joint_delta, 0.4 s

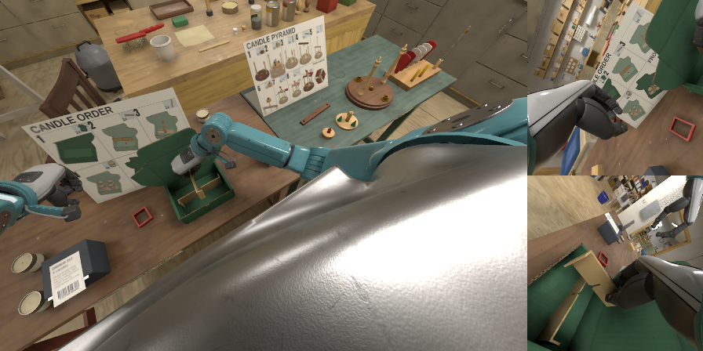R joints 28 12 -39 93 47 -64 -50, 448 8 125, 28 9 -96, 9 99 12, 0, tips 15 40 124, 21 53 125, 4 54 125. L joints 35 48 -39 127 25 -86 32, 459 248 252, 16 23 -96, -96 25 -9, 18, tips 15 -30 125, 21 -63 126, 4 -64 125. Torso joints 461. Base. Camera 79 -36 648, 38 -26 -89, -56 -83 0

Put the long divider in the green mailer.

R512498476448525525417500t501513495i499490496m500496498 L500500500500500500500501t500500500i500500500m500500500 B500500500
